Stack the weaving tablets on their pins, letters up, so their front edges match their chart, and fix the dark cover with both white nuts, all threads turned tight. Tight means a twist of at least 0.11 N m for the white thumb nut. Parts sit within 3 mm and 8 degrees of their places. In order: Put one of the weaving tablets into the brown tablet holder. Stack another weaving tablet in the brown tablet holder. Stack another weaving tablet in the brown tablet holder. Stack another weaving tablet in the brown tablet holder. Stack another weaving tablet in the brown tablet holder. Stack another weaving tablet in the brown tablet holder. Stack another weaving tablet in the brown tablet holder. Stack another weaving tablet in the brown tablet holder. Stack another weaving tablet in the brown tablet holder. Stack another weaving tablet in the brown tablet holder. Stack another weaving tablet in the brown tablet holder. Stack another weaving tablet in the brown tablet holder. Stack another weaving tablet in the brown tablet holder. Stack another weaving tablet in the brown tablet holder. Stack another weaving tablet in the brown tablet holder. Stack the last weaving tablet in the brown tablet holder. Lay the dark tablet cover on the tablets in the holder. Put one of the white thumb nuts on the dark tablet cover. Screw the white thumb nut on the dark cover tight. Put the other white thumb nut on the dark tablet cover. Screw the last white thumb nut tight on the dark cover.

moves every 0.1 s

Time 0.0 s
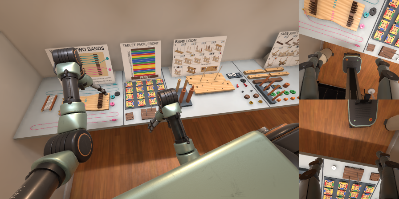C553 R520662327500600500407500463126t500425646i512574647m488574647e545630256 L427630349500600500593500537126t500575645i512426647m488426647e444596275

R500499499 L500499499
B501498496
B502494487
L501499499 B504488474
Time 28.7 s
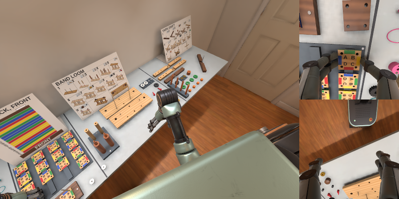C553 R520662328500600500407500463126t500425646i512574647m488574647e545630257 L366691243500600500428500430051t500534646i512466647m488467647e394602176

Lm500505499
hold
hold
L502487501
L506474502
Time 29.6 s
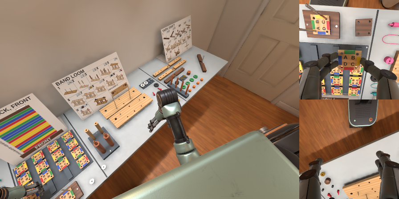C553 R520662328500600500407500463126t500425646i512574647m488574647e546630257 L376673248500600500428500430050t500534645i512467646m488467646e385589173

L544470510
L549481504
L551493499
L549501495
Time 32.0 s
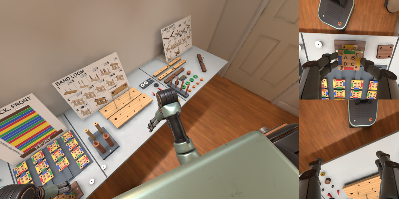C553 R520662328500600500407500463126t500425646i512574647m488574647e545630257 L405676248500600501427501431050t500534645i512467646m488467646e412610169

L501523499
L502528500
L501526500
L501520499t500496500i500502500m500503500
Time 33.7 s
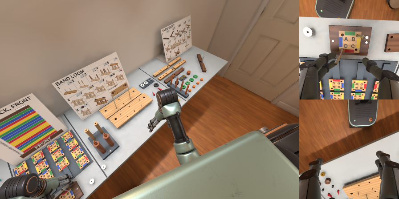C553 R520662328500600500407500463126t500425646i512574647m488574647e545630258 L395684257500600501427501431063t500541646i512461646m488460647e414617180

L448497512
L445498498
L444498491
L445499488
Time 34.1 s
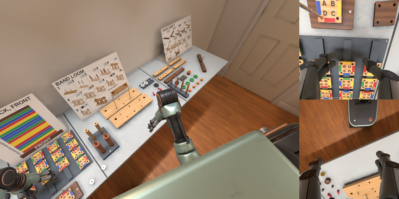C553 R520662327500600500407500463126t500425646i512574647m488574647e545630257 L374683259500600501427501431063t500541646i512461646m488460647e399611184

L448499488500499501500
L458498491
L470498493499499500500
L485499496
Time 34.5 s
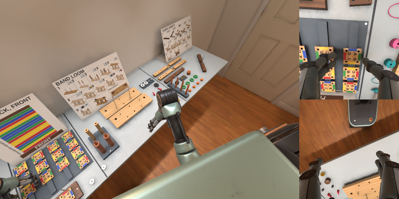C553 R520662328500600500407500463126t500425646i512574647m488574647e546630257 L355683255501600501428501430063t500541646i512461646m488460647e391605187

L495499498
hold
L502498499500500501500
hold
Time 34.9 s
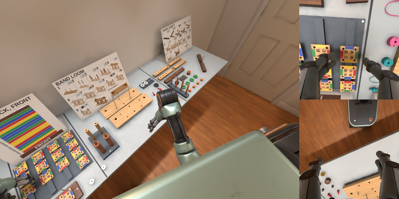C553 R520662328500600500407500463126t500425646i512574647m488574647e545630257 L354683255500600500428500430063t500541646i512461646m488460647e390604187

hold
L501504500
L502510499
L502514499
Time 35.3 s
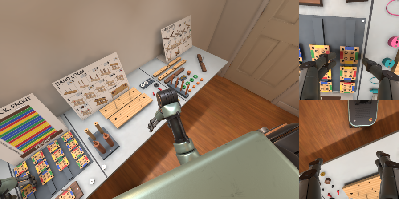C553 R520662328500600500407500463126t500425646i512574647m488574647e545630257 L354685255500600500428500430063t500541646i512461646m488460647e391606188

L502514498
L502512499
L502509499
hold
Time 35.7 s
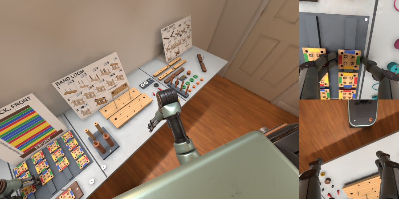C553 R520662328500600500407500463126t500425646i512574647m488574647e545630257 L354691255500600500428500430063t500541646i512461646m488460647e394609190

hold
L501499500
Lt500495500i500505500m500505500
hold
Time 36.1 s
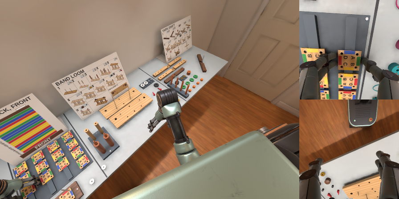C553 R520662328500600500407500463126t500425646i512574647m488574647e545630257 L354691255500600500428500430060t500539646i512462647m488462647e394609190

Lt500495500i500505500m500505500
Lt500495500i500505500m500505500
Lt500495500i500505500m500505500
Lt500499500i500501500m500501500
Lt500496499i500503499m500503499
hold
Lt500494499i500504500
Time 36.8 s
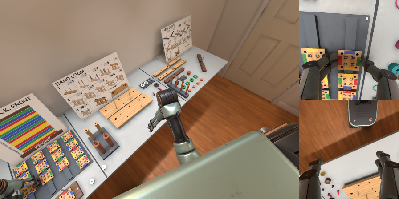C553 R520662328500600500407500463126t500425646i512574647m488574647e545630257 L354691255500600500428500430051t500535646i512467646m488467646e394609190

Lt500495499m500503500
hold
hold
L503487499
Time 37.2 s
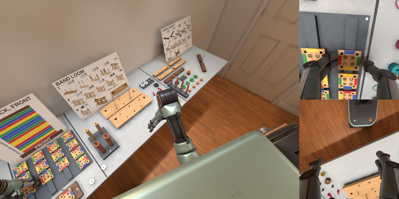C553 R520662328500600500407500463126t500425646i512574647m488574647e545630257 L354691255500600500428500430051t500534645i512467647m488466647e394609190

L508476499
L519468499
L532468499
L542469500
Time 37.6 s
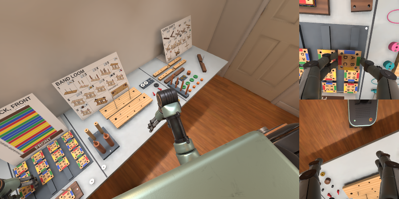C553 R520662328500600500407500463126t500425646i512574647m488574647e546630257 L361680255500600500428500430051t500534645i512467647m488466647e391603183

L545472500
L548473500
L547475499
L548480496
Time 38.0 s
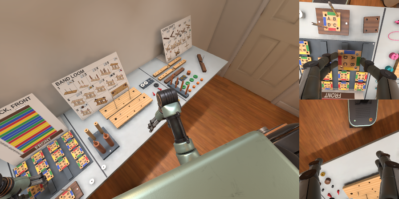C553 R520662328500600500407500463126t500425646i512574647m488574647e545630257 L380670255499600500428500430051t500534645i512467647m488466647e390598177

L548486492
L549494488
L546501485
L536507487
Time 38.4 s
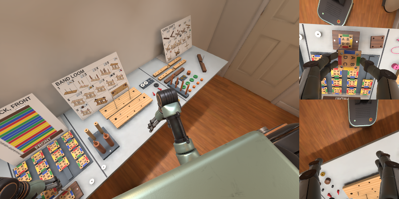C553 R520662328500600500407500463126t500425646i512574647m488574647e545630257 L398667250500600500428500430051t500534645i512467647m488466647e398602171

L524509491
L512506496
hold
hold
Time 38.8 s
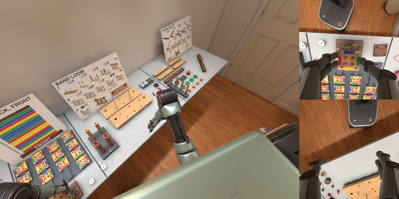C553 R520662328500600500407500463126t500425646i512574647m488574647e545630257 L404669248500600500428500430051t500534645i512467647m488466647e406607169

hold
L501499499
hold
hold
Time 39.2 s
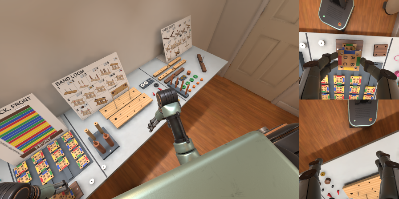C553 R520662328500600500407500463126t500425646i512574647m488574647e545630257 L405670248500600500428500430051t500534645i512467647m488466647e406607169

L501499498
hold
hold
hold
L501501500500500499500
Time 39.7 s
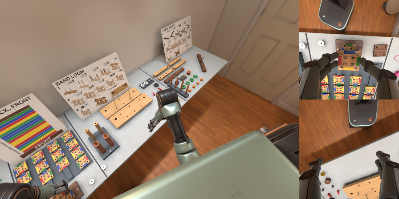C553 R520662328500600500407500463126t500425646i512574647m488574647e545630257 L405670248500600500428500430051t500534645i512467647m488466647e406607168

L502503500500500498500
L502504500
L501504499
L501504499
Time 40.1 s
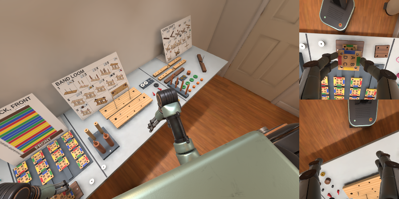C553 R520662328500600500407500463126t500425646i512574647m488574647e545630257 L405671248502600500428501430051t500534645i512467647m488466647e407607169

L501504499
L501503499
L501503499
L501503499
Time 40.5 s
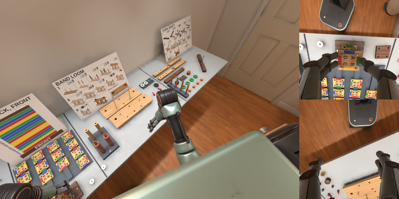C553 R520662328500600500407500463126t500425646i512574647m488574647e545630257 L405673248502600500428501430051t500534645i512467647m488466647e408608169

L501504500
L501508500
L501514499
L501522499
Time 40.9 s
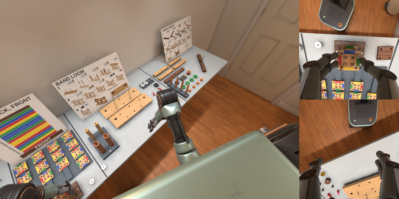C553 R520662328500600500407500463126t500425646i512574647m488574647e545630257 L405677248502600500428501430051t500534645i512467647m488466647e412611169

L501526499
L501524500
L501518500t500497500i500503499
L501510500t500499500i500501500m500501500
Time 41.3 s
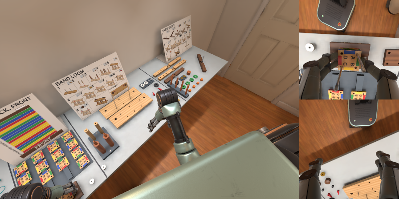C553 R520662328500600500407500463126t500425646i512574647m488574647e545630257 L405687248502600500428501430051t500534645i512467647m488466647e420616171

Lt500501500i500499500m500499500
Lt500502500i500497500m500497500
Lt500503500i500496500m500496500
Lt500504500i500495500m500495500
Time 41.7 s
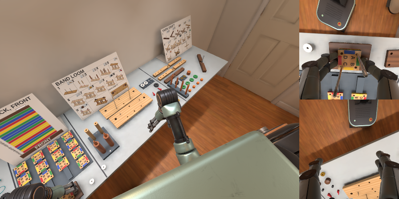C553 R520662328500600500407500463126t500425646i512574647m488574647e545630257 L405688248502600500428501430056t500537646i512464647m488464647e420616171

L501500499t500505500i500495500
Li500497500m500497500
L500499500
L494492506
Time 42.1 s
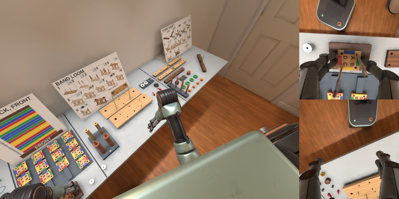C553 R520662328500600500407500463126t500425646i512574647m488574647e545630257 L404688248502600500428501430064t500541646i512460647m488460647e420616171

L487486513
L477485524
L469489533
L467493542
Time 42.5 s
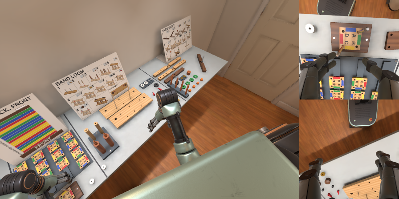C553 R520662328500600500407500463126t500425646i512574647m488574647e545630258 L394683259502600500428501430064t500541646i512460647m488460647e413618180

L473497546
L479500548
L483500548
L488500540500500502500
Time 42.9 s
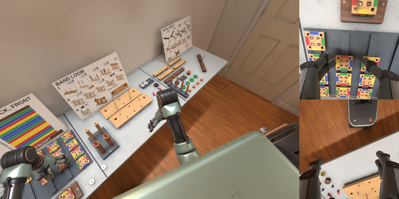C553 R520662327500600500407500463126t500425646i512574647m488574647e545630257 L385683278502600500428502430064t500541646i512460647m488460647e413624202

L492500528
L496500514501500502500
L499499504
hold
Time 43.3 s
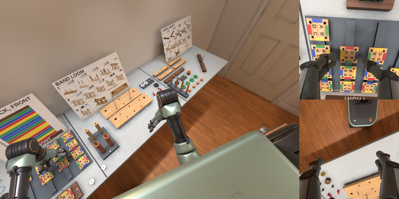C553 R520662327500600500407500463126t500425646i512574647m488574647e545630257 L384683284500600500428500430064t500541646i512460647m488460647e415625211

hold
L501504499
L501509499
L502513499
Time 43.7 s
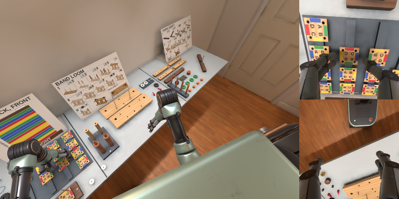C553 R520662327500600500407500463126t500425646i512574647m488574647e545630257 L384686284500600500428500430064t500541646i512460647m488460647e415625211

L502514499
L501512499
L500509499
L500505499
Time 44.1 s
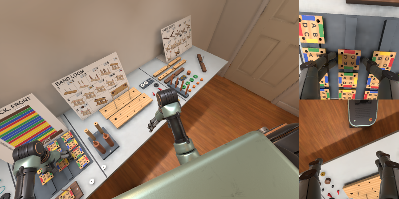C553 R520662327500600500407500463126t500425646i512574647m488574647e545630257 L384691284500600500428500430064t500541646i512460647m488460647e417625212

hold
hold
Lt500496500i500504500m500504500
Lt500495500i500505500m500505500
Lt500495500i500505500m500505500
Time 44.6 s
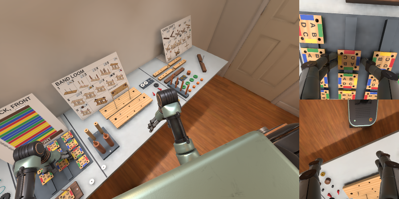C553 R520662327500600500407500463126t500425646i512574647m488574647e545630257 L384691284500600500428500430057t500538646i512464647m488463647e417625211

Lt500495500i500505500m500505500
Lt500495500i500505500m500505500
Lt500499500i500501500m500501500
Lt500496499i500503499m500502499
Lm500503499
Lt500495499i500504499m500504499
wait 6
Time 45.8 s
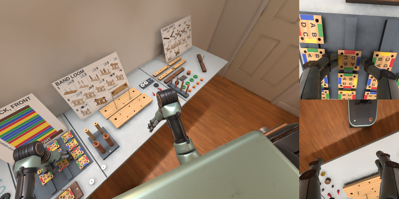C553 R520662327500600500407500463126t500425646i512574647m488574647e545630257 L384691284500600500428500430051t500534645i512467646m488467646e417625211

L502487498
L503475494
L508466483
L513463472
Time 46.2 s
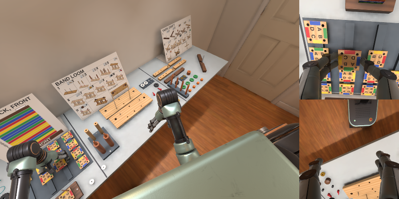C553 R520662327500600500407500463126t500425646i512574647m488574647e545630257 L385683281500600501428500430051t500534645i512467646m488467646e415625207

L517463464
L519465461
L521471459
L524477458
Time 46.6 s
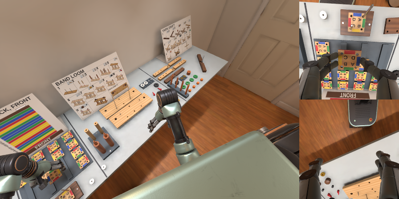C553 R520662327500600500407500463126t500425646i512574647m488574647e545630257 L392669266500600501428500430051t500534645i512467646m488467646e408618188

L527488457
L529498459
L523506468
L516509479
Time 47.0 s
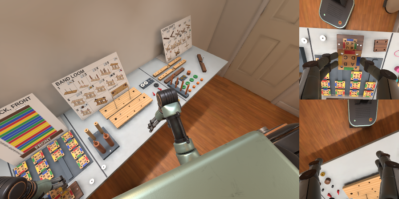C553 R520662328500600500407500463126t500425646i512574647m488574647e545630258 L403668250500600501428500430051t500534645i512467646m488467646e404607171

L508506490
hold
L501500499499500500500
hold
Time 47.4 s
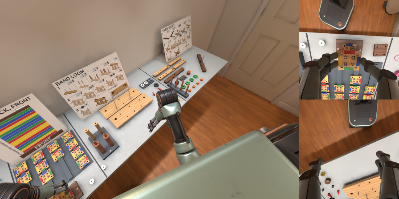C553 R520662328500600500407500463126t500425646i512574647m488574647e545630257 L404669248500600500428500430051t500534645i512467646m488467646e406606168

hold
L501501500
L502503500
L502504499
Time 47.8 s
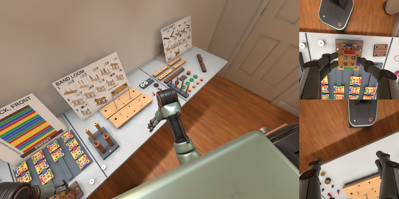C553 R520662328500600500407500463126t500425646i512574647m488574647e545630257 L404670248500600500428500430051t500534645i512467646m488467646e407608169

L502504499
L501504499
L501504500
L501503499
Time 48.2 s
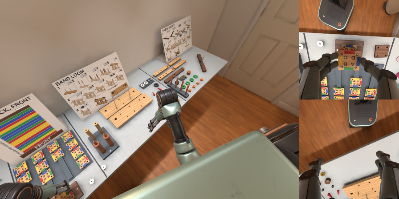C553 R520662328500600500407500463126t500425646i512574647m488574647e545630257 L405672248500600500428500430051t500534645i512467646m488467646e409609169

L501503499
L501503499
L501504500
L501508500
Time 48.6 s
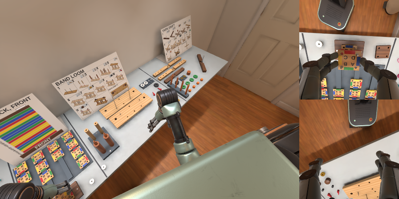C553 R520662328500600500407500463126t500425646i512574647m488574647e545630257 L405674248500600500428500430051t500534645i512467646m488467646e411610169

L501513499
L501520499500500501500
L501524499
L501522500
